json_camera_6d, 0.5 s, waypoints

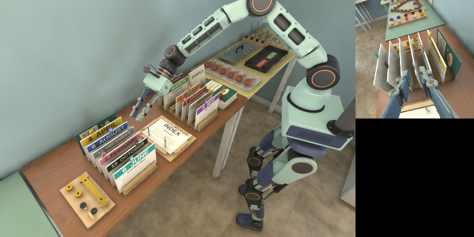R -162 -16 833, -54 84 0, -74 -47 47, 24. Base. Camera 744, 2 -72 -69
{"arm": {"position": [-0.162, -0.016, 0.833], "rotation": [-0.400, -0.255, -0.880, -0.742, -0.474, 0.475], "gripper": 0.024}, "base": [0.000, 0.000, 0.000]}

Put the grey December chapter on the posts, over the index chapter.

{"arm": {"position": [-0.185, 0.036, 0.847], "rotation": [-0.391, -0.259, -0.883, -0.741, -0.480, 0.469], "gripper": 0.024}, "base": [0.000, 0.000, 0.000]}
